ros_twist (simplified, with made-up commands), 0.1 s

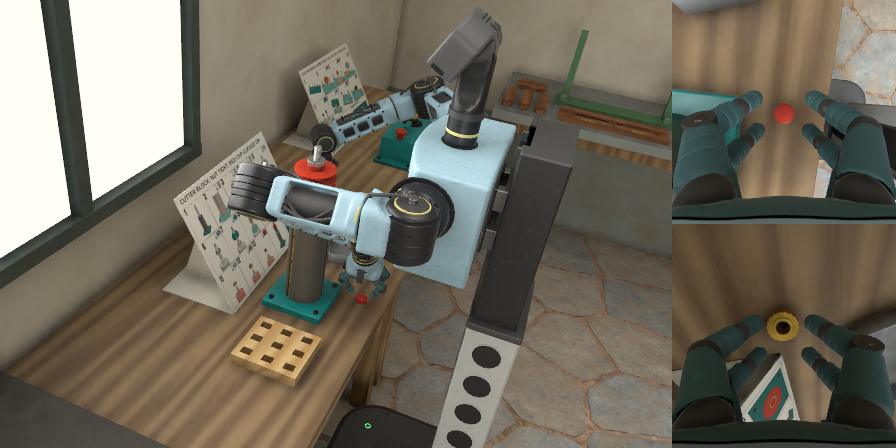R 453 -346 46, 0 0 -100, -99 16 0, 37, tips 19 -26 131, 19 27 131, -19 26 131, -19 -26 131. L 207 -75 53, 4 -42 -91, -99 -11 0, 39, tips 19 27 131, 19 -27 131, -19 -28 131, -19 27 131. Base. Camera -81 1073 954, 26 -80 -53, -92 -37 11

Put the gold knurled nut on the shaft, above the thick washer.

right_twist: {linear: {x: 0.004, y: 0.001, z: -0.046}, angular: {x: 0.00, y: 0.00, z: 0.00}}
right_gripper: {position: 0.037}
right_thumb: {thumb_x: 0.000, thumb_y: 0.000, thumb_z: 0.000}
right_index: {index_x: 0.000, index_y: 0.000, index_z: 0.000}
right_middle: {middle_x: 0.000, middle_y: 0.000, middle_z: 0.000}
right_ring: {ring_x: 0.000, ring_y: 0.000, ring_z: 0.000}
left_twist: {linear: {x: 0.000, y: 0.000, z: 0.000}, angular: {x: 0.00, y: 0.00, z: 0.00}}
left_gripper: {position: 0.039}
left_thumb: {thumb_x: 0.000, thumb_y: 0.000, thumb_z: 0.000}
left_index: {index_x: 0.000, index_y: 0.000, index_z: 0.000}
left_middle: {middle_x: 0.000, middle_y: 0.000, middle_z: 0.000}
left_ring: {ring_x: 0.000, ring_y: 0.000, ring_z: 0.000}
cmd_vel: {linear: {x: 0.000, y: 0.000}, angular: {z: 0.00}}
